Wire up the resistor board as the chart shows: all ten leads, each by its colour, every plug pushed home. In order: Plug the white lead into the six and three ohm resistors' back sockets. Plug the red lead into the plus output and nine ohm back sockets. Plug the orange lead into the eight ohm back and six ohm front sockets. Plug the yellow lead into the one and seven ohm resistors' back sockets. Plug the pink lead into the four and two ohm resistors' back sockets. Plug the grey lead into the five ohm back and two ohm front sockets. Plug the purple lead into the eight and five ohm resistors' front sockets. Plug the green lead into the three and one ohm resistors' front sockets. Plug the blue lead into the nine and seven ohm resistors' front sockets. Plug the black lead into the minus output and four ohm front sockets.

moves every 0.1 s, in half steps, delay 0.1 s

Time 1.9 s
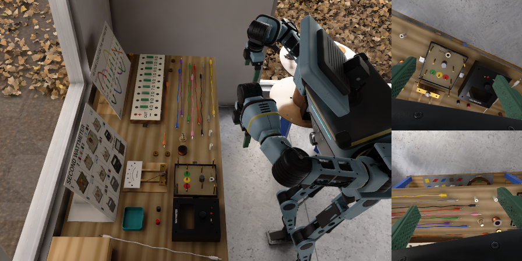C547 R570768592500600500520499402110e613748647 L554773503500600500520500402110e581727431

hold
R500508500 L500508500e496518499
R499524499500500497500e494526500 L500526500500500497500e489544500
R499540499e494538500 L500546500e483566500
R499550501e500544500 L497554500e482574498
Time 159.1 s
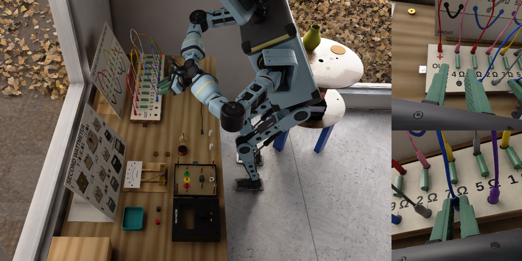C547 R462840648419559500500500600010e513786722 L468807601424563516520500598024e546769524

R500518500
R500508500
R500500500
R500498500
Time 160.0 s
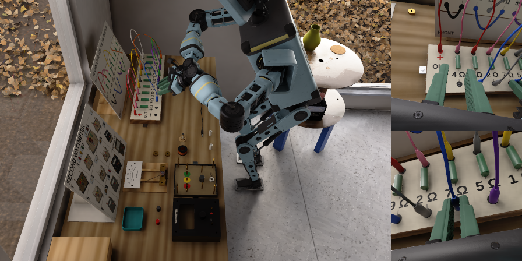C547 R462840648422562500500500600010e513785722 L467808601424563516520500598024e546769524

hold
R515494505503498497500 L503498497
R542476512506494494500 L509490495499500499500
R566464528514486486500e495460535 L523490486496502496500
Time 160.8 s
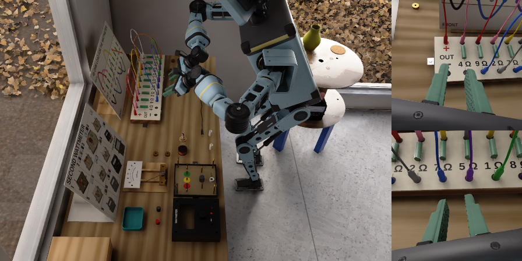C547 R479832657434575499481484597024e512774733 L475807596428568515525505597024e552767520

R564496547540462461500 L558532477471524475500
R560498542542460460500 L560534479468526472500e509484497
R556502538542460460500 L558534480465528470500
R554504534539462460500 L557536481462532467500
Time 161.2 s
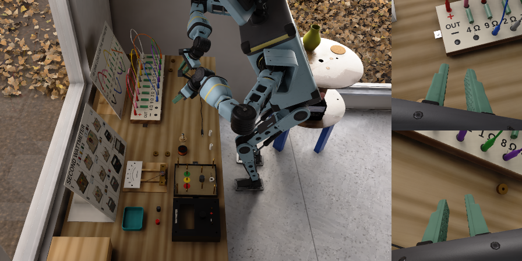C547 R493831667457590508448468579024e513765738 L488813591443582510543519588024e556765518

R553506529539464460500 L560540484460534464500
R548504524538464464500 L558536486457534464500
R546506519536464465500 L555536486455536462500
R542506515535468467500 L551534487455534462500e447492534
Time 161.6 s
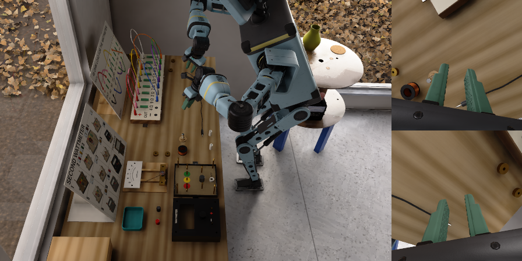C547 R504831673479594526420469551024e513762734 L501821587466594495569529567024e552763520

R538508511532470470500e494496453 L548532487457534464500e444490540
R534510506530470471500e495480446 L547532488458536462500
R532512505529472472500e497480442 L544534488457536461500
R530516502527474474500e500482436 L540536489457534464500
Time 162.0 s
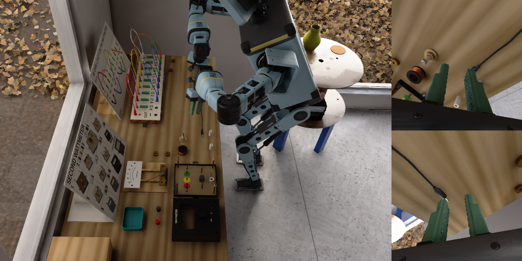C547 R513833676493589545405481523024e511760725 L511829584487594469590524536024e540762528

R530524502526476475500e501498441 L538542491457534464500e435500568
R521528502520480481500 L531542489464530468500e446500563
R515536507514486486500 L520544486472522477500e464518546
R508532506509492492500 L513536488483514486500e481524526
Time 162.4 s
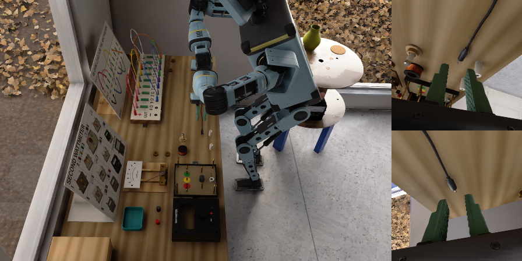C547 R519837676499580560400496504024e511759713 L519837582499582443600506508024e528763541

L506518494e493510513
R501504499
hold
L500500500500500500500
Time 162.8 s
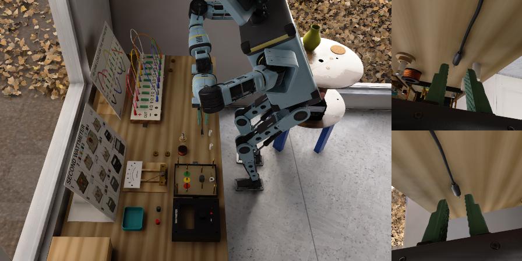C547 R520841677500578563400500500024e511763710 L521842580501578437600500501024e525765545

R500508506 L499508496
R500522514500498500500 L499522487
R500532523 L500530480
R500534523 L502532479500502500500
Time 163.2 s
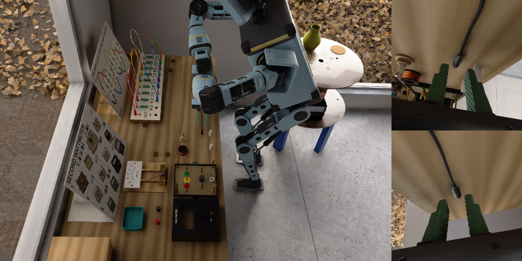C547 R520844678500578563400500500024e511764711 L521844579501578437600500501024e526767544

R500528520 L500528483
R500518511 L500518492
R500510503 L500508497
hold
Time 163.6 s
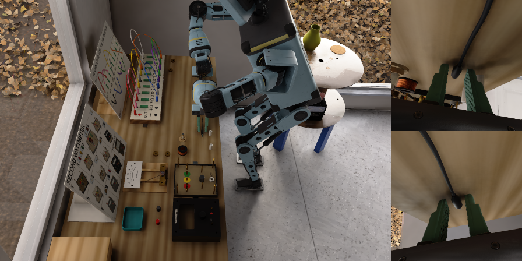C547 R520849682499578563400500499024e511767714 L521850576500578437600500500024e527769542

hold
R501502499500500500476 L500502500500500500476
hold
L499502499
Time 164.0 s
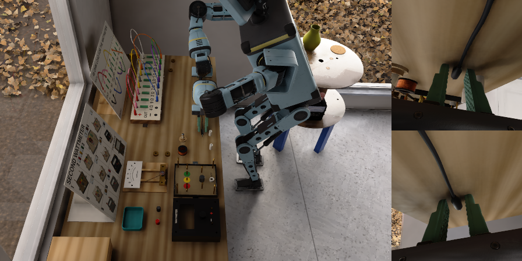C547 R520850682499578563400500499023e511767713 L521850576500578437600500500016e527769542

hold
hold
R497502500
R497484500 L499484499
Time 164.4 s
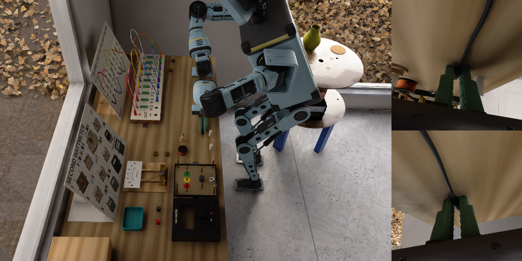C547 R520850682499578563400500499010e511767713 L521850576500578437600500500010e527770542

R497452500 L499452499
R496418493493504504500 L493420504507496504500
R489400483484512512500 L480404511518490510500
R477408470473522521500 L466412516531482518500
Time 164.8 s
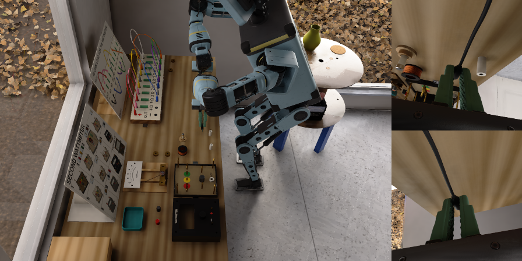C547 R519837681499580560400497502010e511761716 L520838576499580440600502502010e529764540

R467438460463532528500 L454444522539476523500e545464457
R461462454457536533500e508468537 L446468524545474526500
R459474451455536534500e508472531 L441480526548474526500
R460480450454536536500e507484527 L440486524549474528500
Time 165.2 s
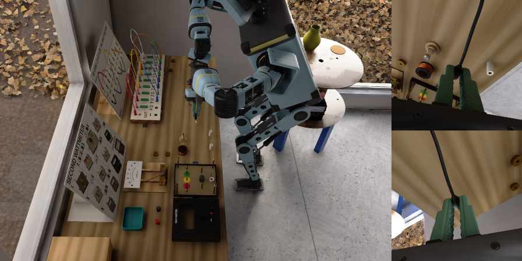C547 R512825673491592537406480528010e512751724 L510826581493594466596515522010e539757530

R459484451454536536500 L439492526548472529500
R458488454455536534500 L439496526548472529500
R456486454455536534500 L436496526548474529500
R456490454455536534500 L437498524549474528500
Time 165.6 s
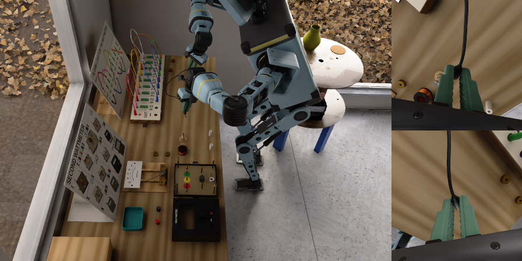C547 R503822662472595510425471560010e513748730 L496825587477597497585522548010e548759523

R454490455455536534500 L436500523549474528500
R454490455455536534500 L433504523548474529500
R453492457457536536500 L430506523548474529500
R449496458457536536500 L426512521548472529500
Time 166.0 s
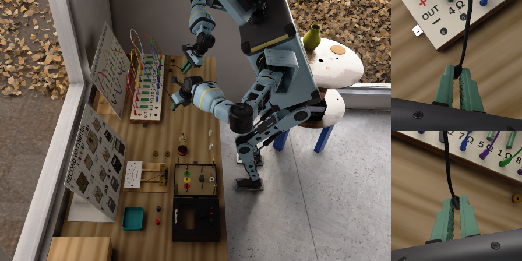C547 R493820653448585492452479585010e513752732 L482825592456586524570516570010e554765519

R446498458454536536500 L419520520548472529500e497534503
R448502466463530530500 L425530517541478525500e486536511
R458510477476520521500 L438540513528486518500
R473510490486512511500 L460536508515492510500
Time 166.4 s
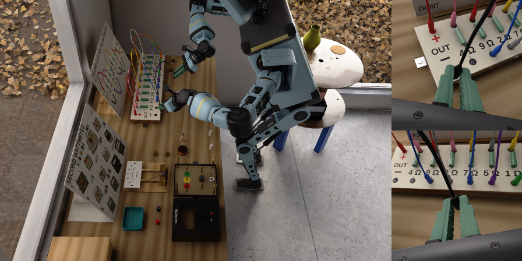C547 R482820645426566485477496597010e511761727 L466829596436566539554502584010e554772519

R489504497 L482518504
R499500499499500501500
hold
hold
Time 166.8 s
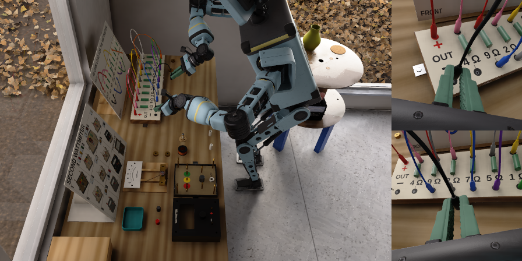C547 R479821644424563484480500598010e511764726 L462832596433563540552500586010e552776521

hold
L501502501
hold
L500502500
L500506500
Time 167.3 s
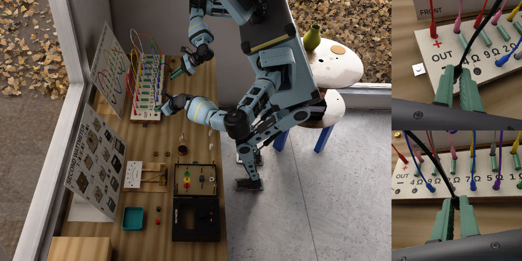C547 R479821644424563484480500598010e511765726 L463833597433563540552500585010e551776521

L500514500
L500518500
L500520500
L499520499
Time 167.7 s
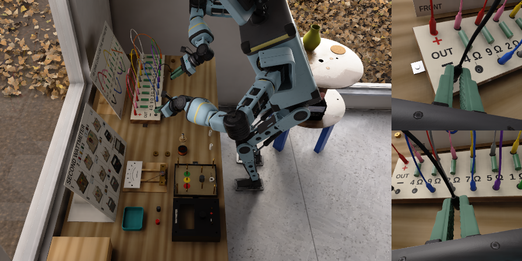C547 R479821644424563484480500598010e511764726 L463836597433563540552500585010e551778521

L501524499
L501524499
L500526500
L500528500
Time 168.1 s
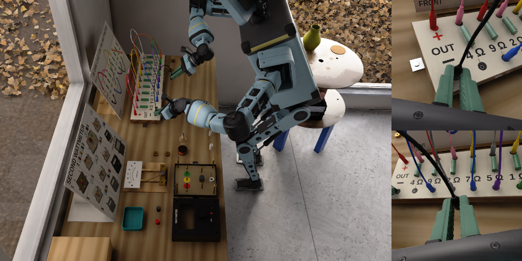C547 R480821644424563484480500598010e511764726 L463839597433562541552500585010e551780522

R499502501 L500532500
L501530499
L501528499
L501522499
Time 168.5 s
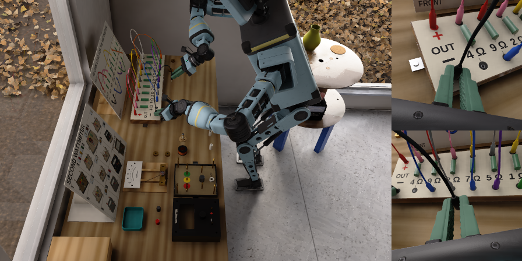C547 R480821644424563484480500598010e511765726 L463840597432560541552501585010e552782522

L501516499
L501506499
L501498499e493486501
L501496499
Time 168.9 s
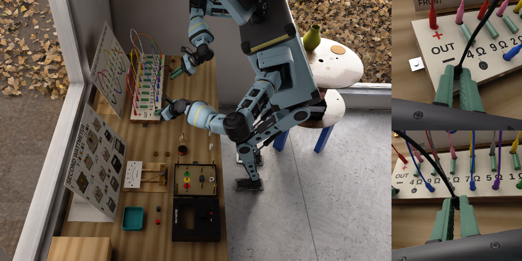C547 R479821644424563484480500598010e511765726 L462840597433562541552500585010e552781522

hold
hold
L501500499500500500500
hold
hold
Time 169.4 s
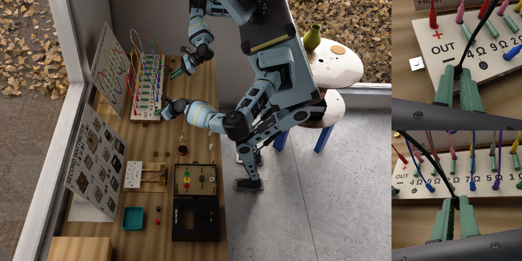C547 R479821644424563484480500598010e511765726 L462840597433562541552500585010e551780522

hold
L500500500500500500500
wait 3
L500500500500500500514
hold
hold
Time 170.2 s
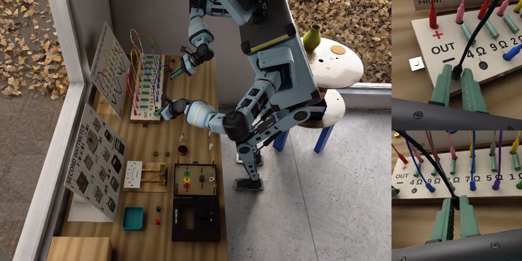C547 R479821644424563484480500598010e511765726 L462840597433562541552500585023e551780522

hold
R499498499 L504496496
R499490496 L522476485499498499500
R497484489500498500500 L543456470499496499500
R495484474500492500500 L560440450500494500500
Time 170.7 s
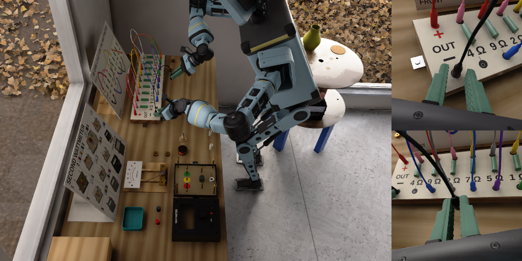C547 R479820643424563484480500598010e511764726 L464838595433563540552500586024e553779521

R489488460500488500500 L566436433500490500500
R483498444500484500500 L565436424500484500500
R479510432499480501500e498506463 L561436419501480499500
R473522420499476501500e500512453 L557440412501476499500
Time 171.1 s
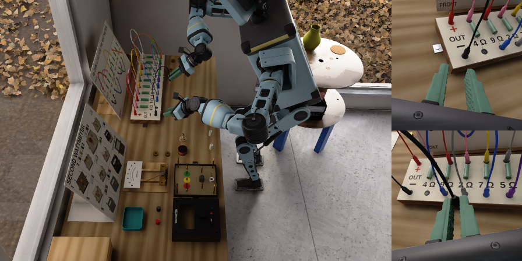C547 R477818635425563478472500596010e511764722 L477824582430563534544500590024e571772512

R468530412499474501500e501520446 L556442408500474500500
R458544410499474501500e504532441 L551444409500474500500
R452554418499476501500e507540444 L545454420500478500500
R454552444499482501500 L528470445500484500500
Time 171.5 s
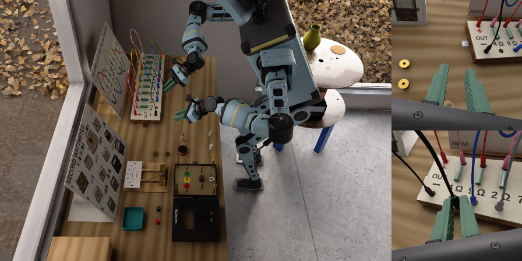C547 R470825617430562465455500589010e511768710 L489812562425563521527500596024e594766508

R464542471 L515484472500492500500
R480524491500496500500 L504494490
hold
R500502503500500500500
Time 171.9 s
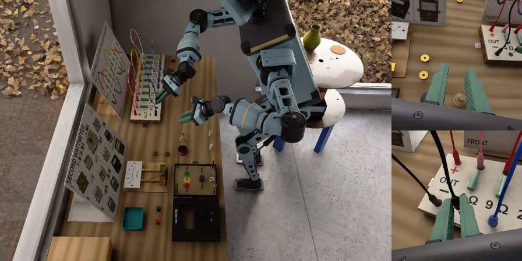C547 R462833609433562459448500585010e512774703 L493807554424563516520500598024e603764509

R500500500
hold
hold
hold
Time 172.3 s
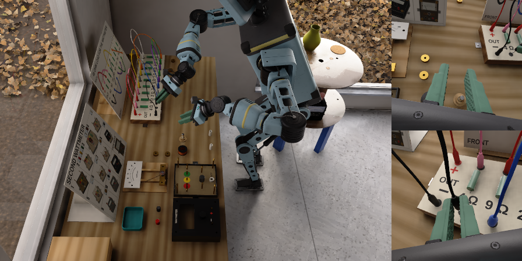C547 R462833609433562459448500585010e512774704 L493807554424563516520500598024e603764509

hold
hold
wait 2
R500508500
R499516501
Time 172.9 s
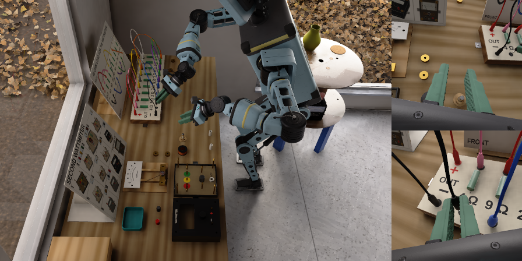C547 R462833609433562459448500585010e512774704 L493807554424563516520500598024e603764509

R500522500
R500522500
R500520500
R500522500
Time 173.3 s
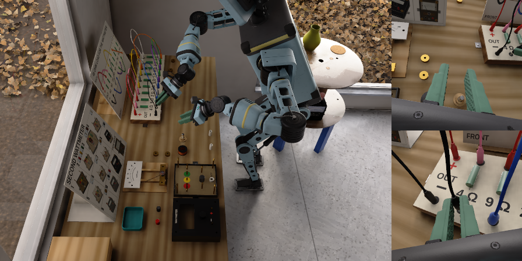C547 R462837609433562459448500585010e513777703 L493807554424563516520500598024e603764509

R499528501
R499530501
R499534501e504512493
R499540501
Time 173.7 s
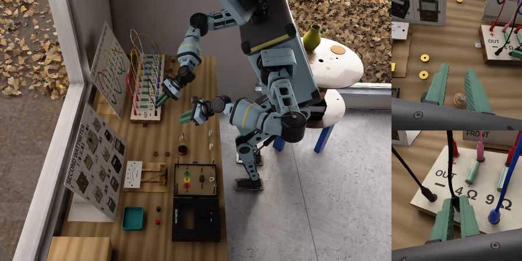C547 R462840609432561458448500585010e513780703 L494807555423562516520500598024e603764509

R499534501
hold
R499526501
R499518501
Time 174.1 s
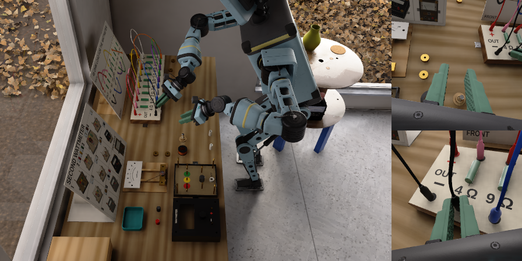C547 R462841609431559458448500585010e513780703 L494807555423563516520500598024e603764509

R500508500
R500500500
R500498500
hold
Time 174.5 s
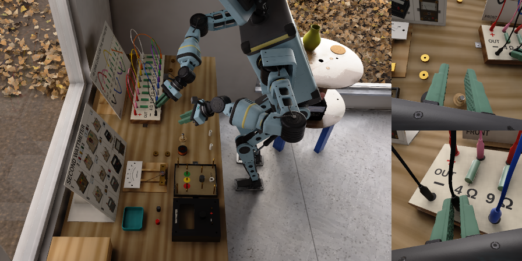C547 R462841609433561458448500585010e513779703 L493807554424563516520500598024e603764509

hold
hold
hold
hold
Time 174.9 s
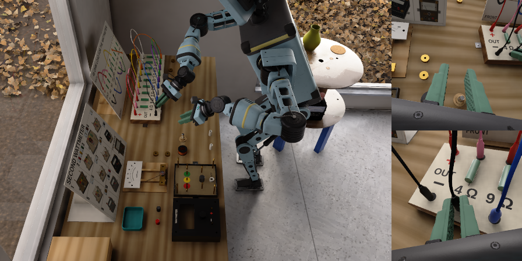C547 R462841609433562459448500585010e513779703 L493807554424563516520500598024e603764509

R501498501500500500530
hold
hold
hold
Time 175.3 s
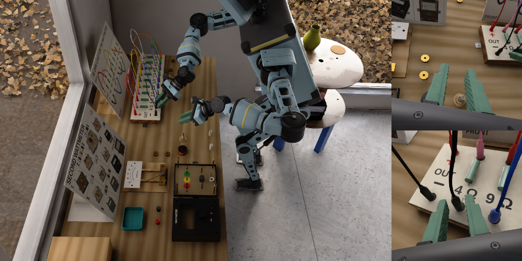C547 R462840609433562459448500585031e513779703 L493807554424563516520500598024e603764509

R500500500
R515486510
R536464523
R554438539e488452554
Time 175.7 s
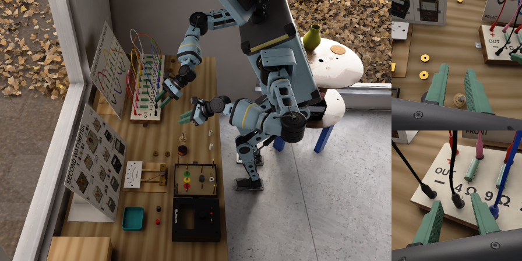C547 R464838611433562459448500585040e513778704 L493807554424563516520500598024e603764509

R567420552e489436563
R568406559e493430568 Le497508500
R564400564e499430568
R550414555e503438561
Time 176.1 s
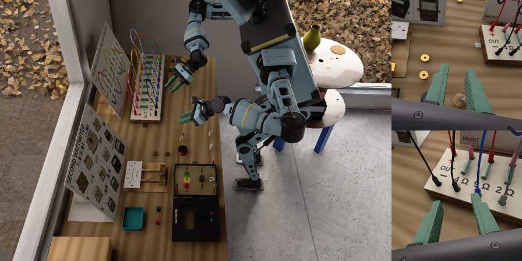C547 R478820622433561459448500585040e511766717 L493807554424563516520500598024e603765509

R535434542e506450541
R519458523e505468523
R507484510
hold
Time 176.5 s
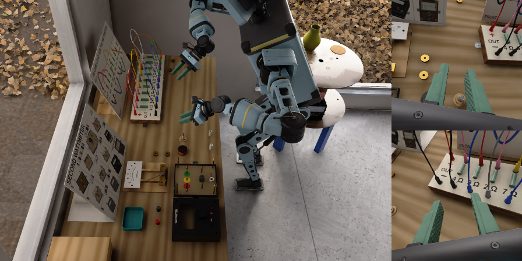C547 R485808629433562459448500585040e512756726 L493807554424563516520500598024e603765509

hold
hold
hold
hold
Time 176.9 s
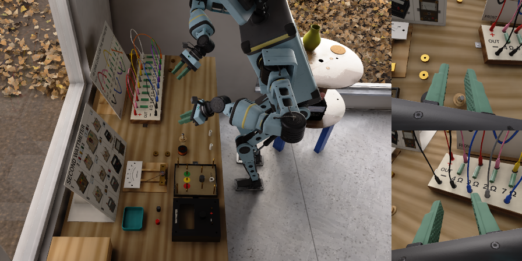C547 R484808629433562459448500585040e512756727 L493807554424563516520500598024e603765509

hold
hold
hold
hold
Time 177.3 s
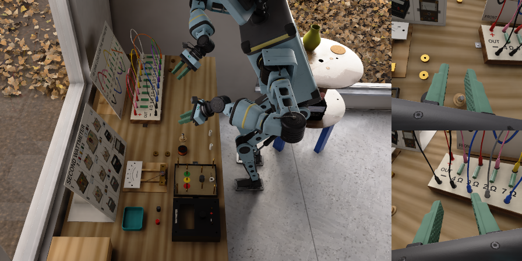C547 R484808629433562459448500585040e512756727 L493807554424563516520500598024e603765509

done
